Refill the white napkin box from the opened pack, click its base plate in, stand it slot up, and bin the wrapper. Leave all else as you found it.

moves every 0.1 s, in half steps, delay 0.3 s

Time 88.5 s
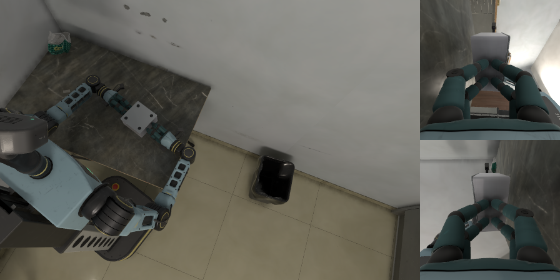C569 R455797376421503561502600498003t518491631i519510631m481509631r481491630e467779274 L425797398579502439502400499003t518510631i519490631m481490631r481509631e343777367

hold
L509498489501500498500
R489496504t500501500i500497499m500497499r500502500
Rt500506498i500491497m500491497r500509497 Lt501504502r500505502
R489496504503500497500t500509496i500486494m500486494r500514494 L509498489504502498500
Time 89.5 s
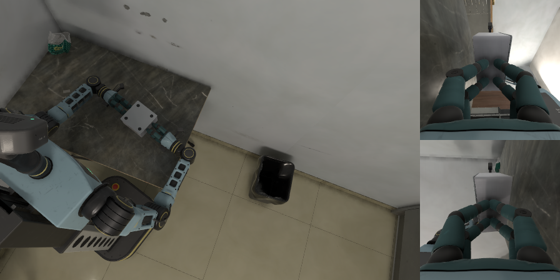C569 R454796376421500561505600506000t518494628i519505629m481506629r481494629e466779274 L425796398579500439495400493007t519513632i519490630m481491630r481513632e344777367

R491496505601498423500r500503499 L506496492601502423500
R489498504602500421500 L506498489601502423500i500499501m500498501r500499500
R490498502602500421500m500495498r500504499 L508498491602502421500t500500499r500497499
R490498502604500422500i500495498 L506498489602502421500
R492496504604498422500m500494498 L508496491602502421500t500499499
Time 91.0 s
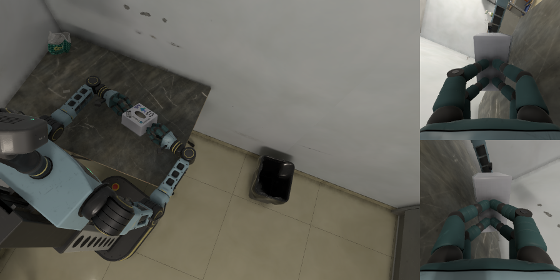C569 R454796375420500560520406527000t518493629i519506629m481506630r481494629e460781278 L425796398580500439480594474004t519511631i519491631m481491631r481511631e349778364

R492524504492500472500r500503499 L506526492527502517500m500494503
R493536502480500471500t500501500m500497499r500502499 L504538493527500530500
R493542502476500467500t500501500 L504544493526500535500
R494542501476500467500r500504499 L504544493524500533500i500494502
R496536502481500473500t500498501i500507503m500506503r500498501 L504538495521502528500m500493503
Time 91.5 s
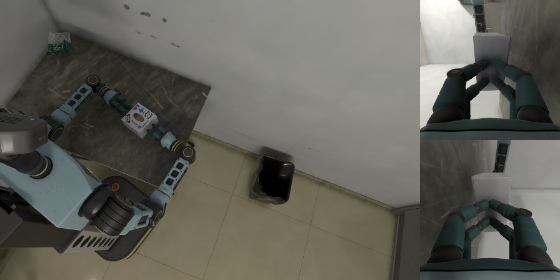C569 R454800375421512560491401507000t518492629i519505629m481505629r481493629e460781277 L425799398579511439492599507004t519511631i519491631m481491631r481511631e348778364

R496530502485500480500m500507503r500498501 L504532495517502520500i500493502m500492503
R496520502 L502522494
Ri500509503m500508503 Li500493502m500491502
Ri500510504m500509504 L502504494502500501500
Ri500511504m500510504 Li500493502m500491502
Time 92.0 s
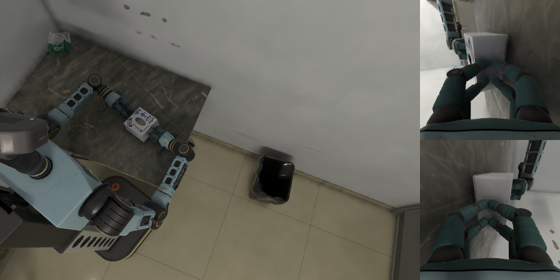C569 R455809375426536556472407522000t518490631i519504628m481504628r481489631e463780275 L425809398574536443472593522004t519511631i519491631m481492631r481511631e345778364

R500498497i500512504m500511504 L500498497m500491503
Ri500513504m500512504 L500498497
Ri500512504m500512504 Lm500491503
Ri500511504m500510504
Li500495502
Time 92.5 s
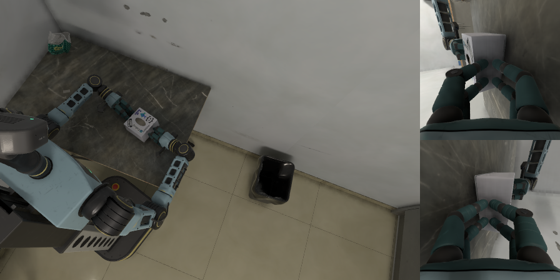C569 R455810375426537556470407522002t518489631i519508630m481508630r481489631e463780275 L425810398574537444471593523006t519511631i519489631m481490631r481511631e345778364

hold
Ri500508503
R493500502 L505500494
R492504504i500507503 L505504494
R496506502m500506502 L504506495
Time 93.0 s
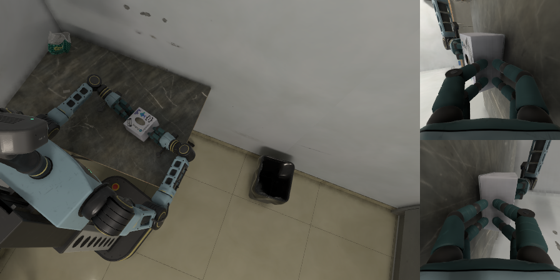C569 R455810375426537556470407522006t518489631i519512631m481512631r481489631e464780275 L424810398574537444471593523006t519511631i519489631m481489631r481511631e345778364

R501504496i500506502 L497504500
R509498489m500506502 L489498504
R518492484m500505502 L480492512i500496502
R523490482i500502500m500501500 L479490513i500501500m500496501
R516492487i500496498m500495498 L484492510i500504499m500505499
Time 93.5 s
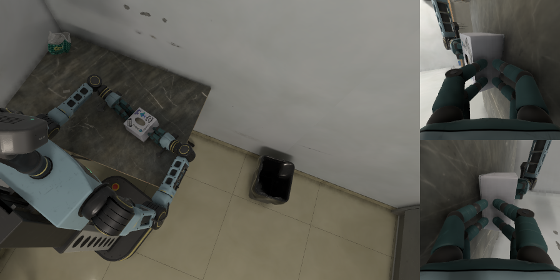C569 R456811375426537556471407522008t518489631i519513632m481513632r481489631e464780275 L424811399574537443471593523008t519511631i519487632m481487632r481511631e345778365

Ri500494498m500494498 Li500505498m500507498
Rm500495498 Lm500507498
hold
hold
R506484492498500499500 L491474508502500501500t500510500i500490500m500490500r500510500
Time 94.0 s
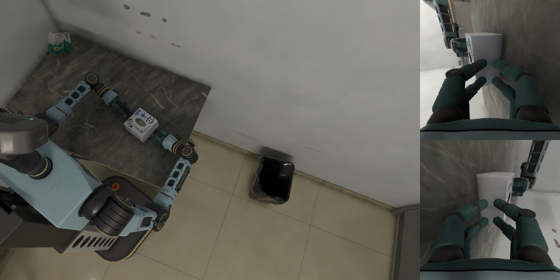C569 R459810372426537556470407522008t518489631i519514632m481514632r481489631e465780273 L421810401574537443471593523007t519511631i519487632m481485633r481511631e343777366

R514468486 L480450517502498507500t500522500i500478500m500478500r500522500
R526448478496504499500 L469430534496486517500t500529501i500469500m500469500r500531500
R535438474493510502500 L464428546487474531500t500523499
R535444477490518509500 L464438556480462540500t500513499m500485499r500515499
R530458483488526521500 L465452557474456544500
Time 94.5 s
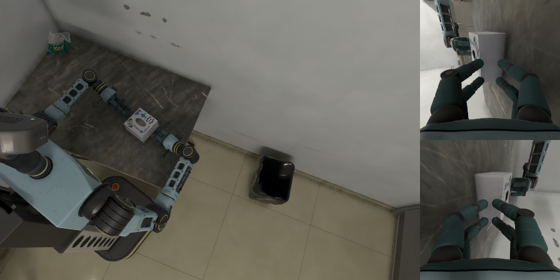C569 R460806371426538556470408523006t518489631i519511631m481511631r481489631e466780272 L419805403573539444468592523031t519525632i519477632m481477632r481523632e342777366

R526472490487532528500 L466462560471450544500
R524478494487534531500 L464466562471446544500
R521482494487534531500 L460470563471444541500
R519482495487534528500 L459478562472442539500
R519482495487534528500 L456492562472440537500
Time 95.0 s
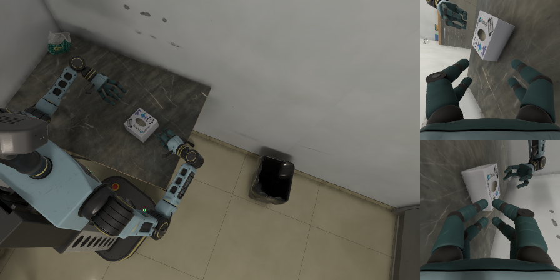C569 R467797368432535565486407535006t518489631i519511631m481511631r481489631e467779266 L411794416574554459439579494069t519543631i519458631m481457631r481543631e336774370

R519482495487534528500 L455506564473438535500
R519482495487534531500 L452514564475436534500
R519482495487534531500 L448516566476436532500
R519482495487534531500 L443514565477434528500
R519482495489534529500 L443512565480432525500e495494506
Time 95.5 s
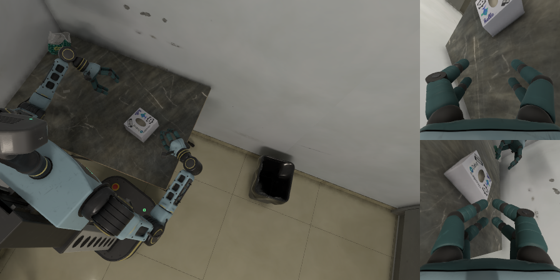C569 R472793367444529577516412545006t518489631i519511631m481511631r481489631e461781261 L402792430570568478432554450069t519543631i519457631m481457631r481543631e332771374

R519482495487534528500 L439510564481430523500e496496505
R519482495487534528500 L439508564482430522500
R521480494486534530500 L436504564483428517500
R519482495487534531500e464504496 L433502564484428516500
R519480495489536529500 L430498562487426513500
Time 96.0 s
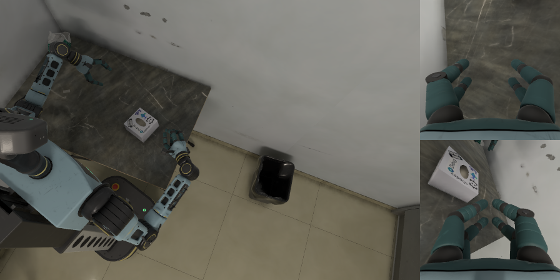C569 R477789367459526587547424545006t518489631i519511631m481511631r481489631e455781257 L389795445561579498459530414069t519543631i519457631m481457631r481543631e330769376

R519482495487536528500 L429494563488426511500
R519480495487534528500 L428490562491424508500
R519482495486534530500 L426486561493424505500
R521480497487534531500 L425482559497424503500
R521480497489534529500 L423480558499424502500
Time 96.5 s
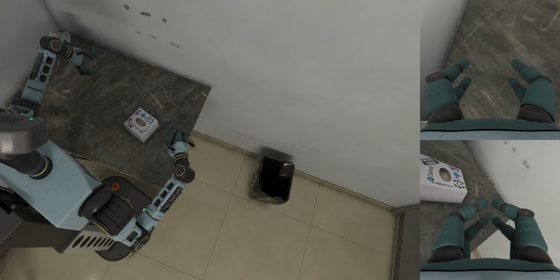C569 R482785366477528593573441536006t518489631i519511631m481511631r481489631e448782256 L374795460548586519508517402069t519543631i519457631m481457631r481543631e329767378

R519480495487534528500 L421476557501424498500
R519480495487534528500 L421474557502424494500
R519480495486536530500 L420480556506426492500
R521480497486536530500 L420490553509426489500
R521480497486534530500 L418504552512426486500
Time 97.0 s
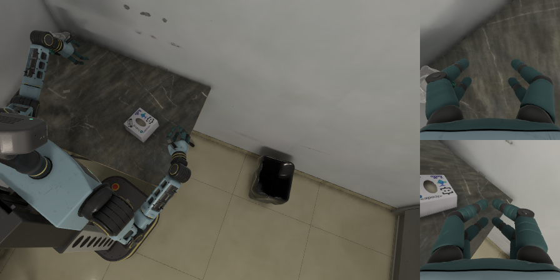C569 R486781366494535594591463520006t518489631i519511631m481511631r481489631e442782258 L357792474531587539560514422069t519543631i519457631m481457631r481543631e329766380

R521480497487534531500e475500552 L418516549513426485500
R521480497487534531500 L418524546517428483500
R519480495487534528500 L420528543518432481500
R517482496488530524500e502498535 L432524535518442484500
R514488496490522518500e516500516 L447516526516456487500
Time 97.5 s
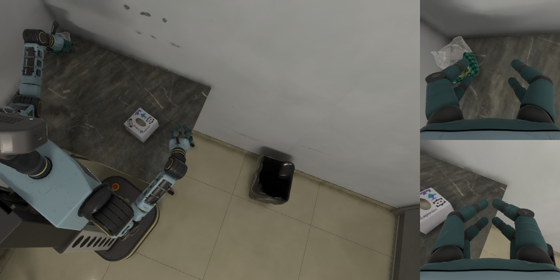C569 R491777366509545589599486498006t518489631i519511631m481511631r481489631e437783266 L339792487512582556594509466069t519543631i519457631m481457631r481543631e331765381

R508492496494514511500e519502505 L470508514511474493500
R505496497
L497500497503496500500
hold
hold
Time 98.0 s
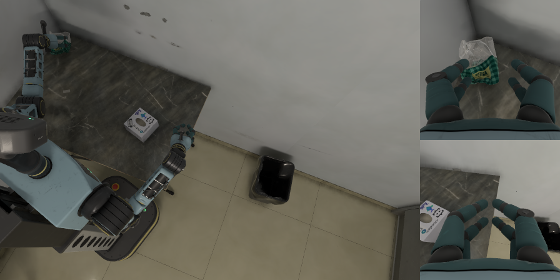C569 R494774365517553583598500480006t518489631i519511631m481511631r481489631e437783273 L326796494499575567600500501069t519543631i519457631m481457631r481543631e334766382

L501498498
hold
hold
hold
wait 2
L501496496
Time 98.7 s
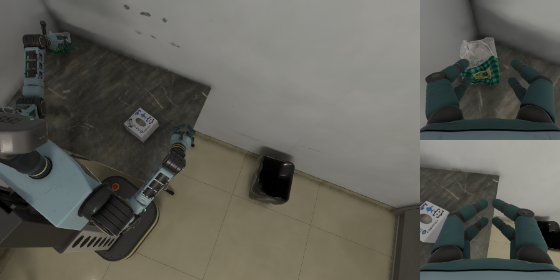C569 R494774365517553583598500480006t518489631i519511631m481511631r481489631e437783273 L326796494499574567600500502069t519543631i519457631m481457631r481543631e334766381

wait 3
L502524504t500494500i500505500m500505500r500495500
L504550511
L505568512m500505500r500495500
L507570511t500495500i500505500m500505500r500495500
L503562505t500495500i500505500m500505500r500495500
L502546501t500495500i500505500m500505500r500495500
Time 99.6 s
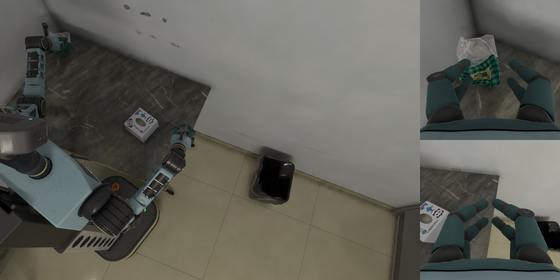C569 R494774365517553583598500480006t518489631i519511631m481511631r481489631e437783273 L326801495499574567600500502061t519538631i519461631m481460631r481540631e335766382

L500526497t500495500i500505500m500505500r500495500
Lt500495500i500505500m500505500r500495500
Lt500495500i500505500m500505500r500495500
Lt500495500i500505500m500505500r500495500
Lt500495500i500505500m500505500r500495500
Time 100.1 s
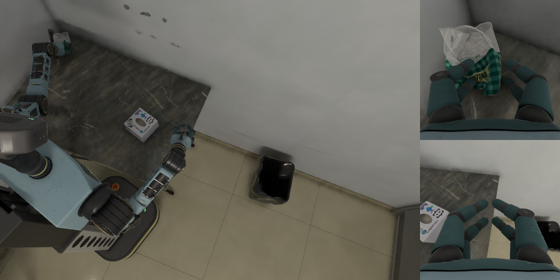C569 R494774365517553583598500480006t518489631i519511631m481511631r481489631e437783273 L327812496499574567600500502049t519532631i519466631m481466631r481534631e336765384

Lt500495500i500505500m500505500r500495500
Lt500495500i500506500m500505500r500495500
Lt500495500i500506500m500505500r500495500
Lt500495500i500506500m500506500r500495500
Lt500496500i500506500m500506500r500495500
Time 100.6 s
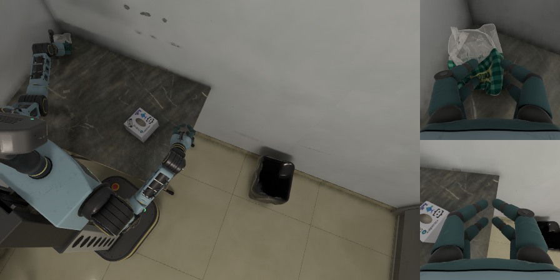C569 R494774365517553583598500480006t518489631i519511631m481511631r481489631e437783273 L327813496499574567600500502034t519524631i519474631m481473631r481527631e336765383

Lt500495500i500506500m500506500r500495500
L501496498t500496500i500506500m500506500r500495500
L501484498t500496500i500506500m500506500r500495500
L501468498t500495500i500506500m500506500r500495500
L500446497i500506500m500506500r500495500
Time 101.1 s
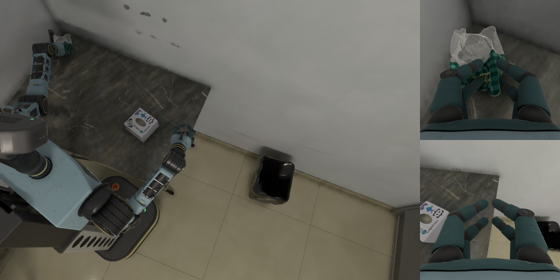C569 R494774365517553583598500480006t518489631i519511631m481511631r481489631e437783273 L327813496499574567600500502018t519516631i519482631m481481631r481520631e336765383

L500426497t500495500i500506500m500506500r500495500
L500402497t500495500i500506500m500506500r500495500
L503380497t500495500i500506500m500506500r500495500
L506362492500502500500t500495500i500506500m500506500r500495500
L517358483500506500500t500495500i500506500m500506500r500495500e490482515
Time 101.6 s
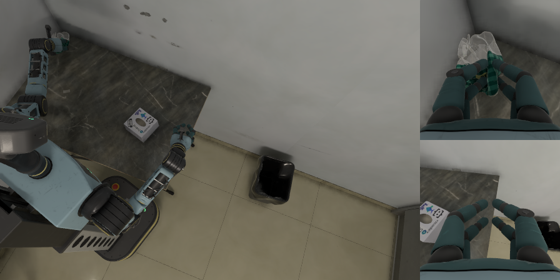C569 R494774365517553583598500480006t518489631i519511631m481511631r481489631e437783273 L327803496499574567600500502004t519510631i519490631m481489632r481513631e336765383

L546382460504514498500t500494500i500508499m500506500r500494500e492502494
L576416436505524497500i500504498m500506499r500494499
L600454414507532495500t500497499r500492499
L613480404508538494500t500498498m500505498r500493498
L617494400508538494500t500488494i500519492m500516492r500485493
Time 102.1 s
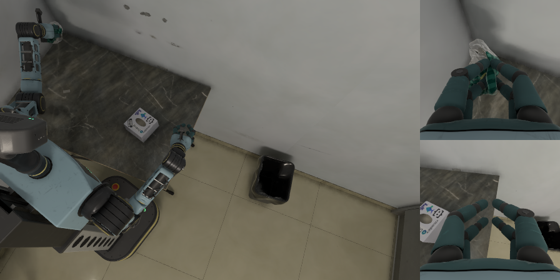C569 R494774365517553583598500480006t518489631i519511631m481511631r481489631e437783273 L331776493502573568600500498000t519507633i519492634m481494633r481509632e334763385

L617500400508540494500t500480489i500530483m500528483r500474484
L617500400508540494500t500474485i500537475m500536475r500466476e512540432
L619500401508540494500e511534434
L619500401508538494500r500466477e510528435
L620500399508540494500
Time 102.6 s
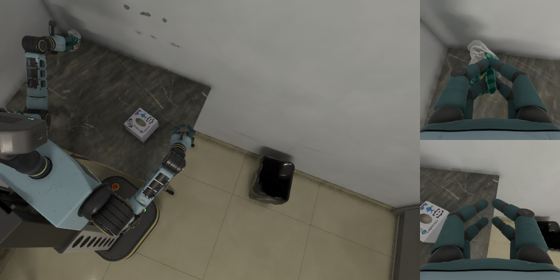C569 R494774365517553583598500480006t518489631i519511631m481511631r481489631e437783273 L356772472523569569596497471000t519507632i519492633m481494633r481509633e337774371

L620500399508540494500
L619500401508540494500
L620500402508540494500
L619500401508540494500
L619500401508540494500
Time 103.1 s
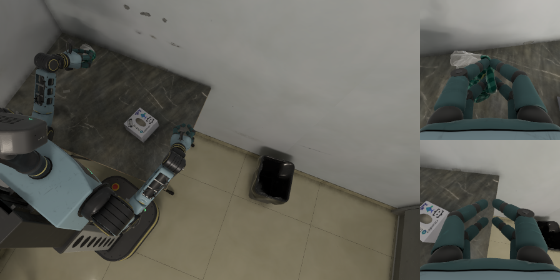C569 R494774365517553583598500480006t518489631i519511631m481511631r481489631e437783273 L382772451544563564584497445000t519506632i519492633m481494633r481509633e340780357

L619500401508540494500
L619500401508540494500
L616500404508538494500
L599500418507532495500e508502484
L576500436504526495500
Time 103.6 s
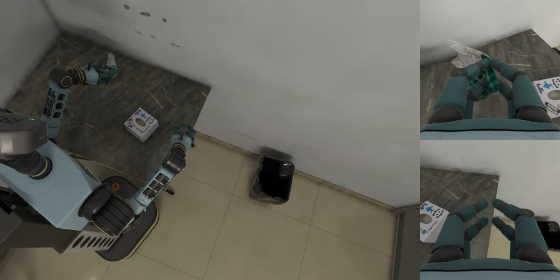C569 R494774365517553583598500480006t518489631i519511631m481511631r481489631e437783273 L408772430563557552565498424000t519506632i519492633m481494633r481509633e343782346

L546500460503518497500
hold
hold
hold
hold
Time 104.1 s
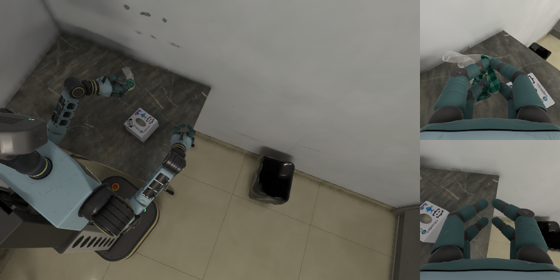C569 R495774365517553583598500480006t518489631i519511631m481511631r481489631e437783273 L426772416574554541549500413000t519506632i519492633m481494633r481509633e345783342

hold
hold
hold
L498500499
hold
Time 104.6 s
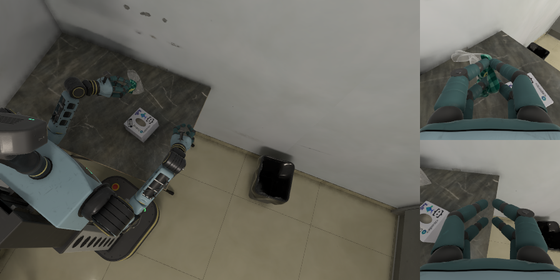C569 R495774365517553583598500480006t518489631i519511631m481511631r481489631e437783273 L426772416574553540548500412000t519506632i519492633m481494633r481509633e345783342

hold
hold
B501498498
B503490493
B507479485
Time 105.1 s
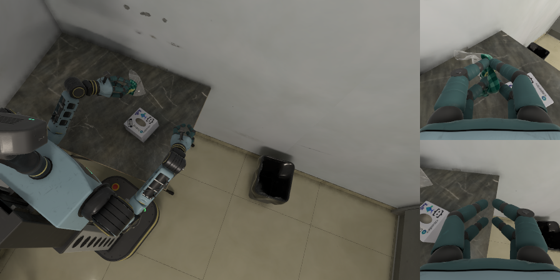C569 R495774365517553583598500480006t518489631i519511631m481511631r481489631e437783273 L426772416574553540548500412000t519506632i519492633m481494633r481509633e345783342

R507502495502500501500 B510468476
B513459469
B515450464
B516444459
B517439455
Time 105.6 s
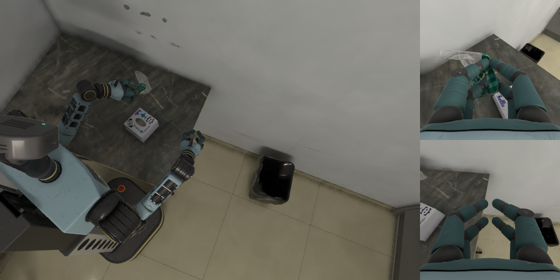C569 R508774356522553582597500475006t518489631i519511631m481511631r481489631e445783268 L443772410577553536543500410000t519506632i519492633m481494633r481509633e355783341

B518437453
B518437453
B518438454
B517441457
B516447461
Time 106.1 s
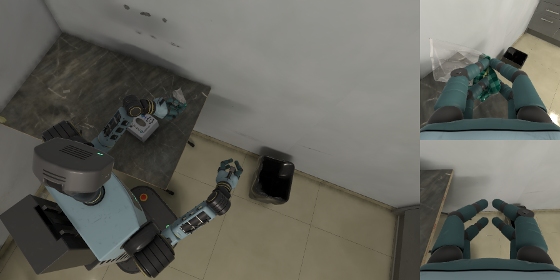C569 R549774322535553577591500459006t518489631i519511631m481511631r481489631e470783247 L493772386581553523528500404000t519506632i519492633m481495633r481509633e393783333

B514454466
B511463472
B508473479
B505483487
B503493495
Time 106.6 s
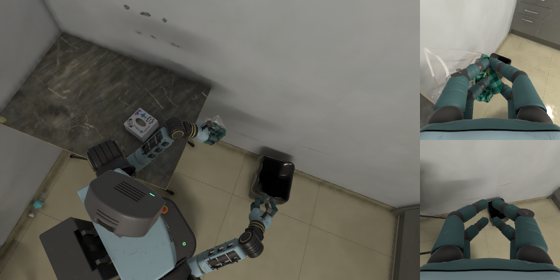C569 R580774286545553572584500446006t518489631i519511631m481511631r481489631e492783222 L534772358584554511513500401000t519506632i519492633m481495633r481509633e429783319

B506499496
B514499491
B525496483
L508502499500500500500 B534494476
B542492471
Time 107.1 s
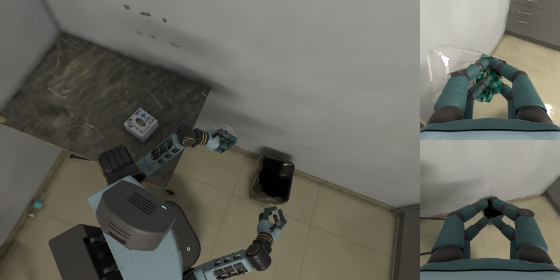C569 R586774277549553570582500443006t518489631i519511631m481511631r481489631e497783215 L543772351584553508509500400000t519506632i519492633m481495633r481509633e439783315

B549491467
B554490463
B558490460
B560489458
B561488457
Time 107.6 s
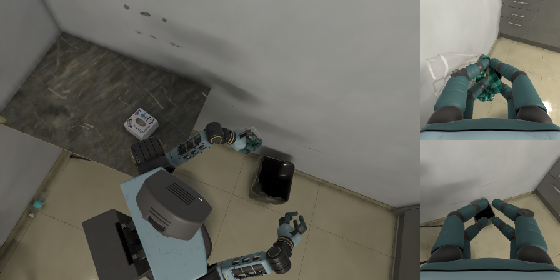C569 R609774271555553564576500435006t518489631i519511631m481511631r481489631e512783218 L574772349585553499499500400000t519506632i519492633m481495633r481509633e464783323

B560488458
B558489460
B554491463
B548492467
L496498499 B541493471
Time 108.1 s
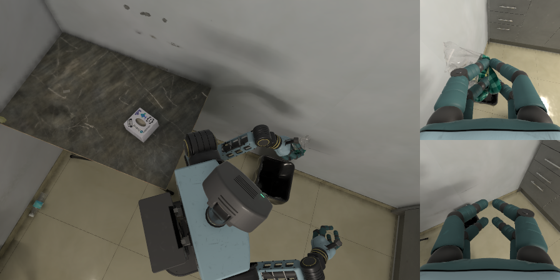C569 R643774257565553555565500424006t518489631i519511631m481511631r481489631e538783220 L620772339583553486483500401000t519506632i519492633m481495633r481509633e507783331

B533494477
B525496483
B515497489
hold
hold
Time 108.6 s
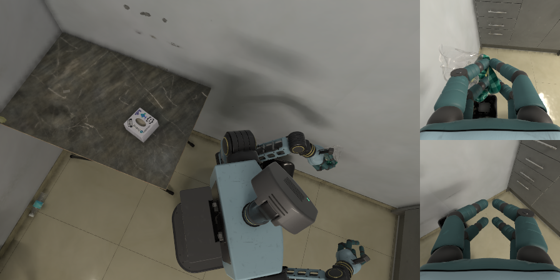C569 R664774244570553547556500417006t518489631i519511631m481511631r481489631e557783219 L651772328581553477473500404000t519506632i519492633m481495633r481509633e539783332

hold
hold
hold
hold
hold
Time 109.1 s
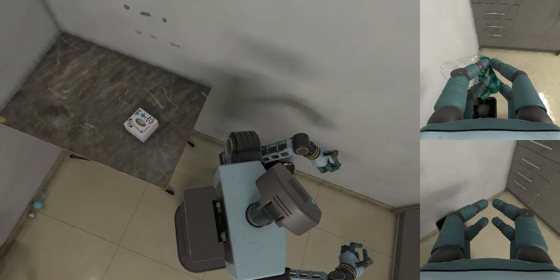C569 R665774242571553546555500416006t518489631i519511631m481511631r481489631e560783218 L653772326581553476471500404000t520506632i519492633m481495633r481509633e544783332

hold
hold
hold
hold
L492522504500496503500
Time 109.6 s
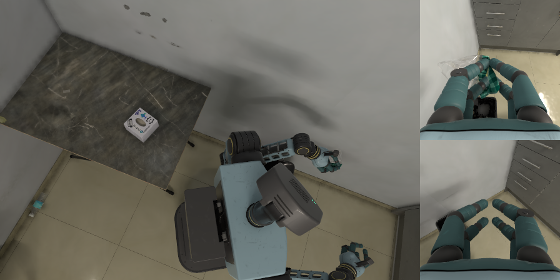C569 R666774242571553546555500416006t518489631i519511631m481511631r481489631e560783218 L654772326581553476471500404000t520506632i519492633m481495633r481509633e544783332

L484550510501494508500
L473588517500488513500
L464616522500484518500
L457634527502482520500
L456638528501482521500
